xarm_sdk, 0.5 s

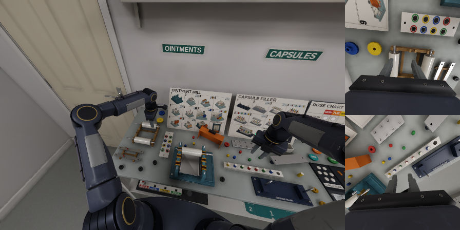R 410 -339 174, 0 0 -100, -50 -87 0, 30. L 573 242 106, -1 0 -100, -100 0 1, 50. Base. Camera 54 15 707, 71 13 -69, 18 -98 0
right.set_servo_cartesian([410.4, -339.4, 173.8, 179.8, 0.1, -29.9])
right.set_gripper_position(230)
left.set_servo_cartesian([572.7, 242.2, 105.5, 179.5, -0.1, -90.1])
left.set_gripper_position(386)
base.move(0.0, 0.0, 0.0)

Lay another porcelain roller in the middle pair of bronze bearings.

right.set_servo_cartesian([410.5, -339.2, 174.2, 179.8, 0.1, -29.9])
left.set_servo_cartesian([605.0, 297.6, 68.7, 180.0, -0.1, -90.6])
base.move(0.0, 0.1, 0.0)
